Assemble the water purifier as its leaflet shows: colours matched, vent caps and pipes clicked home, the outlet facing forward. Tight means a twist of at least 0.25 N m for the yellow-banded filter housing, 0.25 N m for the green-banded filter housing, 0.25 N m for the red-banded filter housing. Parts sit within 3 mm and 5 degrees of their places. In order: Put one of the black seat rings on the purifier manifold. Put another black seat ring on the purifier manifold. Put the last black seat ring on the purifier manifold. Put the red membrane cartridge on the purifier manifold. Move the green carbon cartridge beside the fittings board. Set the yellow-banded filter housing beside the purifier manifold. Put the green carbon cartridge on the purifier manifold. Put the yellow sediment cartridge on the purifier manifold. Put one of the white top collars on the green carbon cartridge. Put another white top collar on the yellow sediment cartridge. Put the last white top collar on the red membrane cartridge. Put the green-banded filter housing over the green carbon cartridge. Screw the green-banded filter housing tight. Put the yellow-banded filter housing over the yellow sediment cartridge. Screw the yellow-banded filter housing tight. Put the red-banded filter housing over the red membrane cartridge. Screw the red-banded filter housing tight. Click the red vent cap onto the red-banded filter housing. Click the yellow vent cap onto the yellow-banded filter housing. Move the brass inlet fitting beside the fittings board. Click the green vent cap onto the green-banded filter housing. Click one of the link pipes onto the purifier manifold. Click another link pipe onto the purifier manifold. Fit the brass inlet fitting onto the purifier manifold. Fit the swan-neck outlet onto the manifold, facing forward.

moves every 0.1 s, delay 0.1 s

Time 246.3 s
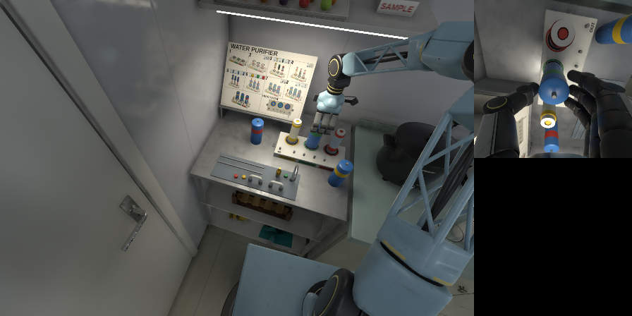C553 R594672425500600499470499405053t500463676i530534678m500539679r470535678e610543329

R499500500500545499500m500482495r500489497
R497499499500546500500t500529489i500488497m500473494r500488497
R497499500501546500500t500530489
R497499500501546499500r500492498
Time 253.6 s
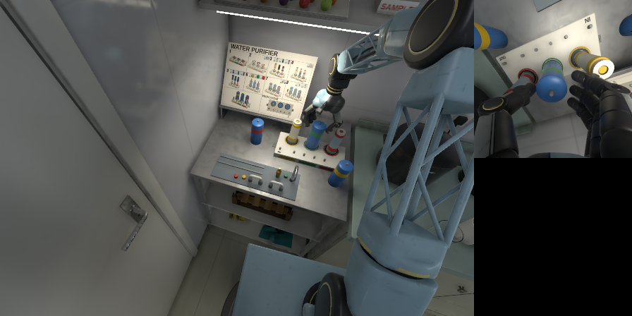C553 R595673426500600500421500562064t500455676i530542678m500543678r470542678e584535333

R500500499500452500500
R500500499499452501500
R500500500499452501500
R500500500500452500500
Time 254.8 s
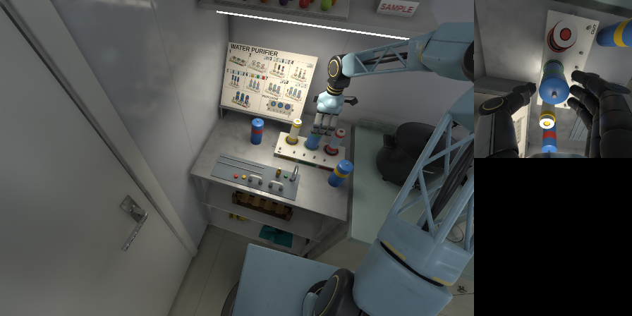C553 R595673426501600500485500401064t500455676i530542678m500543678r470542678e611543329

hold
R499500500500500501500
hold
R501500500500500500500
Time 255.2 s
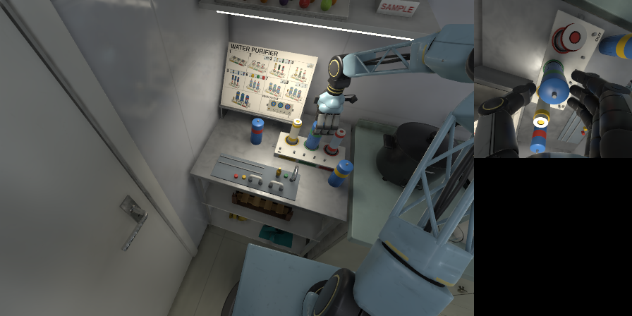C553 R595673425500600500495500400064t500455676i530542678m500543678r470542678e613544328

Rt500501500i500498500m500499500r500498500
Rt500505500i500495500m500495500r500495500
Rt500508500i500492500m500492500r500492500
R500500500500501500500t500511500i500489500m500489500r500490500
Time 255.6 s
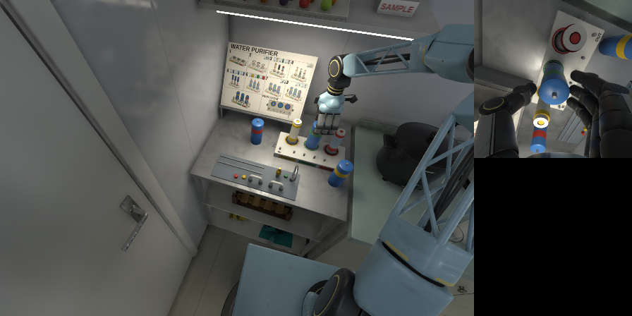C553 R595673426500600500495500400060t500457676i530540678m500541678r470540678e613544329

R500500500500502500500t500506500i500495500m500501500r500495500
R499500501500510500500t500501500i500495500r500495500
R499500500500521500500t500509498i500496499m500493499r500496499
R499500500500534500500t500521494i500490497m500484497r500490497
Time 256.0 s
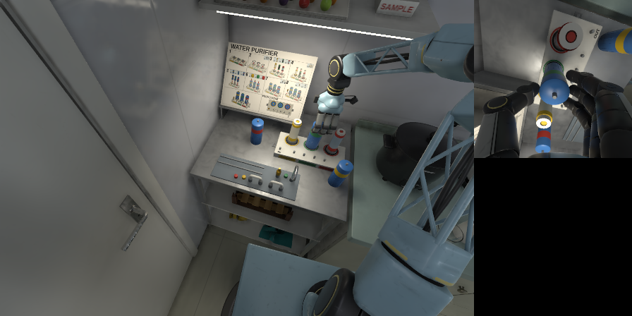C553 R595673426500600500484500401055t500463676i530532678m500541678r470532678e612544329

R500500500500543499500t500531488i500485495m500478495r500485495
R499499500500546499500t500530489
R498499500501547500500t500530489m500475494r500488497
R498499500501547500500t500529490i500491498m500476495r500490498
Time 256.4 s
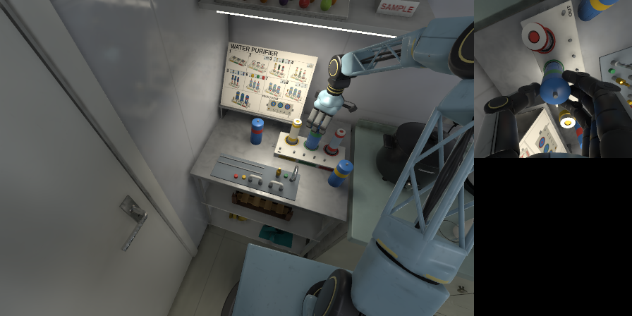C553 R595673426500600499428500431051t500466675i530525676m500540678r470526676e605540330

R498499501500547499500t500528490r500491498
R497499502500547499500i500492498
R497499503501547499500t500527491m500477495r500492498
R497499503501547499500t500526491i500493498m500478495r500493498
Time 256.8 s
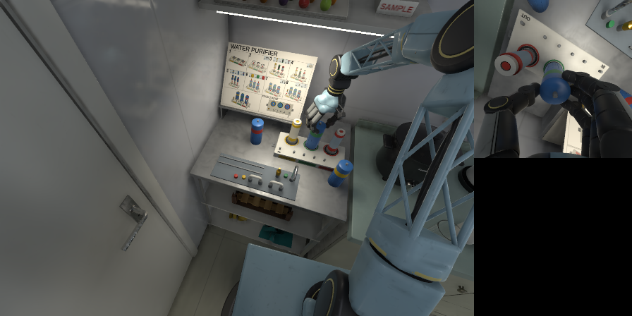C553 R595673425500600499400500496051t500466675i530524676m500540678r470525676e596538332

R497499504500547499500
R498499505500547499500i500494498r500494498
R498499506501547499500
R499499506501547498500
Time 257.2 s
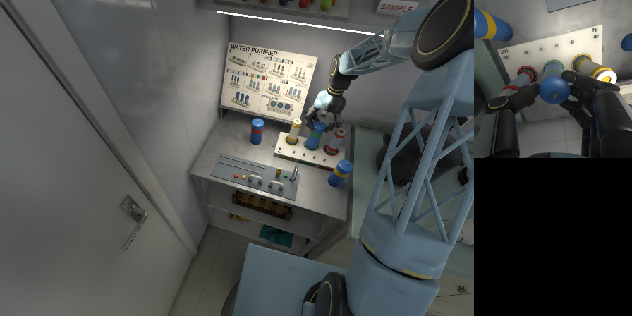C553 R595673425499600499423500563051t500465675i530524676m500539678r470524676e588536333

R499499506500547499500i500494498m500482496r500493498
R500499507500547499500
R501499506501547499500t500529490i500494498m500482496
R501499506501547499500
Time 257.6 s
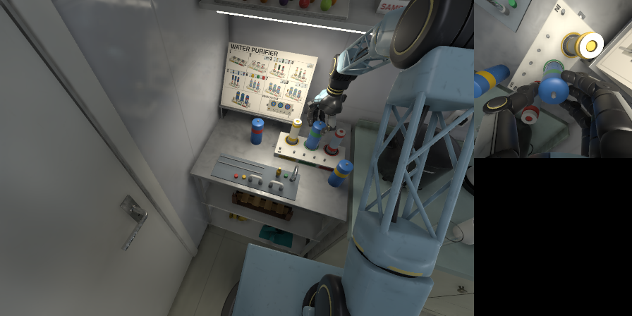C553 R594673425500600499483501599051t500463675i530522676m500538678r470523676e579535335

R502499506500547499500
R502499506500547499500
R503499505501547499500
R503499505501547499500t500531490i500494499
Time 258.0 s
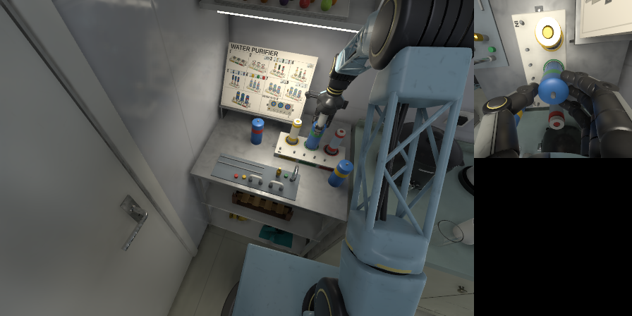C553 R595674425500600499553501585051t500463675i530522675m500537678r470523676e570535337

R503499505500547499500
R504499504500547499500e476505506
R504499504501547499500
R504499503500547498500
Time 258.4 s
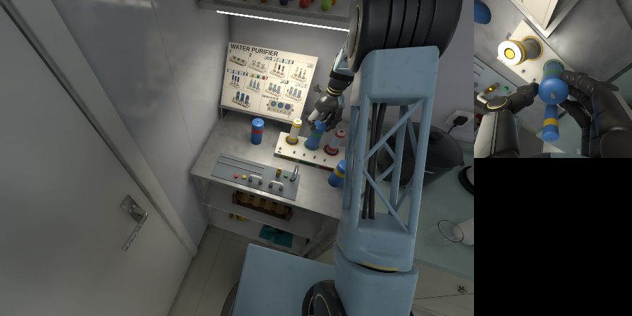C553 R594674425499600499596501529051t500463675i530522676m500537678r470523676e561537339

R504499503500547499500
R504499502500547499500t500529491i500495498
R504499502500547499500
R504499501500545499500t500527491
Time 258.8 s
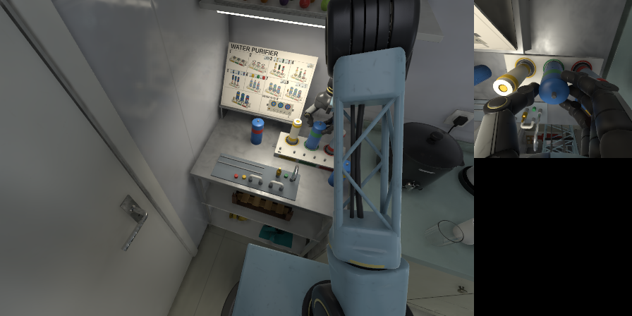C553 R594674425500600500591500459051t500464675i530522676m500538678r470524676e552539340

R504499501500541499500
R504499500500535499500t500526492
R504499500500529499500m500482496
R503499500500527499500t500525492
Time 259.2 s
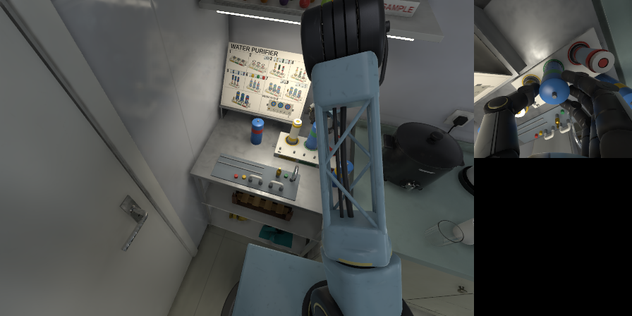C553 R594674426500600500553500415051t500465675i530523676m500539678r470524676e544542342

R503499500500525499500
R503499499500520500500
R503499499500514500500
R501499499499508500500
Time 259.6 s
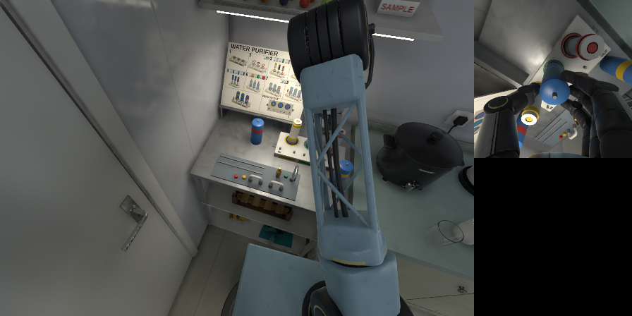C553 R595674426500600500524500403051t500465675i530521676m500539678r470526677e540544343

Ri500498499m500480496r500489497
R501499499
hold
Rt500515496m500488498r500493498
Rt500503500i500499500m500498500r500499500
Rt500499500i500501500m500501500r500501500
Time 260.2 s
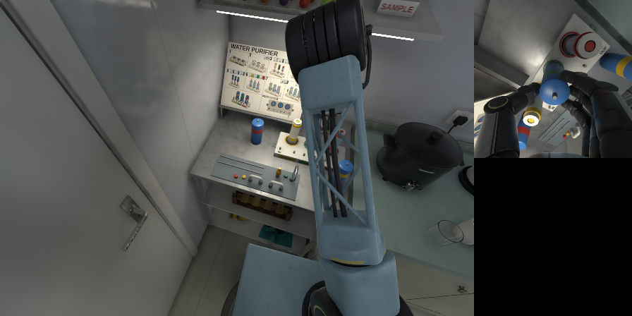C553 R595674426500600500521499402051t500465675i530521675m500540678r470527677e539545344

hold
Rt500500499i500502500m500501500r500501500
Rt500500499i500502500m500501500r500501500
Rt500497500i500505500m500504500r500504500
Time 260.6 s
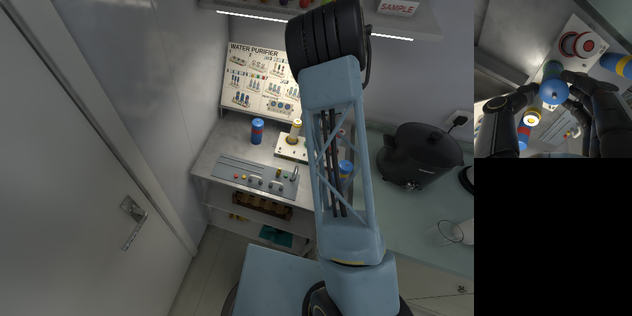C553 R595673426500600499520499402056t500462676i530522676m500541679r470528677e539545344

Rt500492500i500515501m500507500r500513500
Rt500488500i500521502m500509500r500517501
Rt500491500m500506500r500513501
Rt500496500m500502499
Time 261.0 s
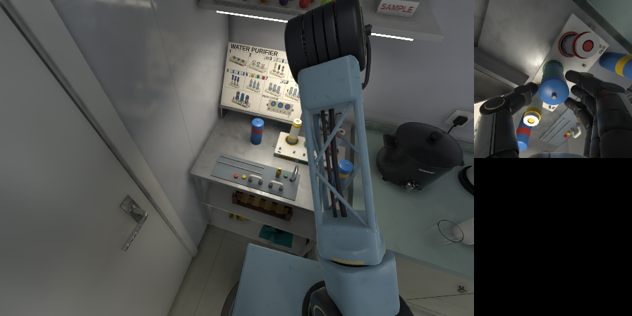C553 R595673426500600499519499402068t500456676i530534677m500547679r470539677e539545344

Rr500502500
R500497500m500498500
R500489500m500498500
R500483499502500499500m500497500
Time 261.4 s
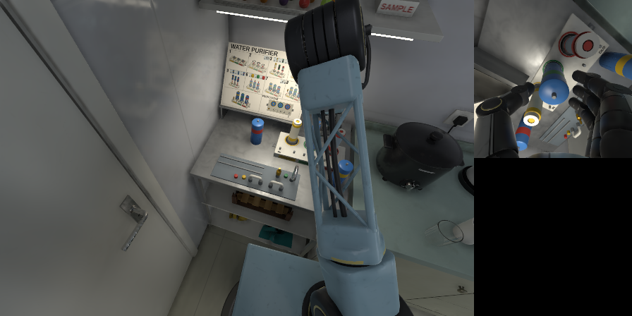C553 R595673426500600499519499402074t500452675i530544678m500549678r470545678e539545343

R500483498505500498500m500497500
R499485497508499497500
R499486495511498496500m500498500
R497488487512493495500
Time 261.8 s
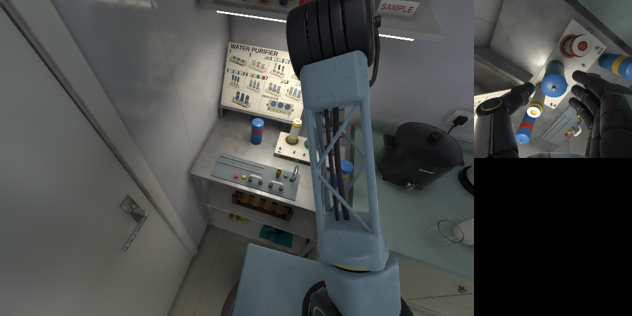C553 R595666425503600507520506402071t500452675i530544678m500546678r470545678e538538337

R495494472510485493500
R494501461506478491500
R495506455501474491500
R499509455495472493500
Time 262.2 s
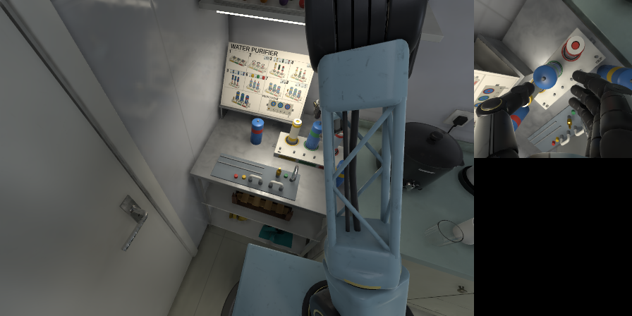C553 R593664415509597522541517410070t500452675i530544678m500545678r470545678e539525322

R508510459489473496500
R515510465484474499500
R519509469481475502500
R523508472480476504500
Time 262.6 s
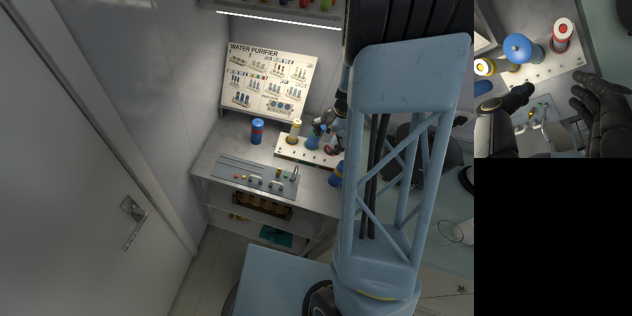C553 R596668397508599513575503434070t500452675i530544678m500545678r470545678e545520316

R525508475479477506500
R526509478479479508500
R525508480480481509500
R523507483483485509500
